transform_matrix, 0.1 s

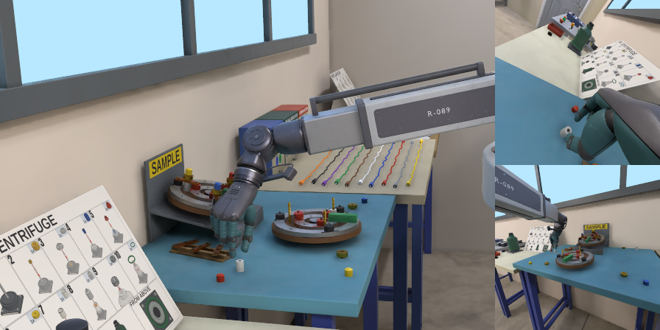R 633 213 898, 0 0 -100, 34 94 0, 10, tips 15 28 122, 15 68 122, 6 36 87, -8 32 79, -18 33 70. Base. Camera 225 1530 1369, 27 -94 -21, -96 -27 -4
matrix: -0.940 0.342 0.004 0.633 0.342 0.940 0.001 0.213 -0.003 0.002 -1.000 0.898; gripper: 0.010; thumb: 0.015 0.028 0.122; index: 0.015 0.068 0.122; middle: 0.006 0.036 0.087; ring: -0.008 0.032 0.079; little: -0.018 0.033 0.070
base: 0.000 0.000 0.000

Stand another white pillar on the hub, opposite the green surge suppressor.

matrix: -0.940 0.342 0.004 0.632 0.342 0.940 0.001 0.213 -0.003 0.002 -1.000 0.890; middle: 0.006 0.036 0.086; ring: -0.009 0.031 0.077; little: -0.017 0.032 0.070
